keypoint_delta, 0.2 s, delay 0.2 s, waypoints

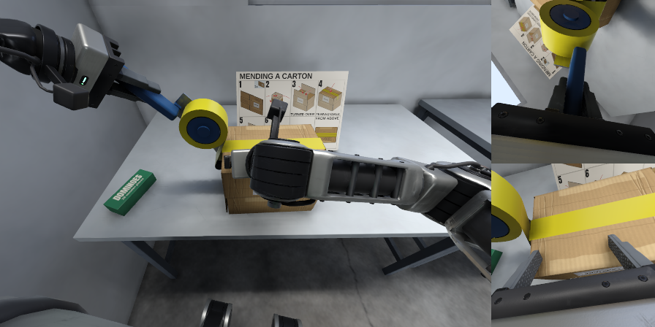R 26 281 291, -6 65 76, 100 0 8, 110. L -197 154 353, 50 61 61, -76 65 -3, 22. Base. Head 10 46. Camera 490, 0 71 70, 100 0 0

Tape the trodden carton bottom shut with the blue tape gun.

R501509504495510492504509494 L513478502506492501474522499 B500500500 E503498
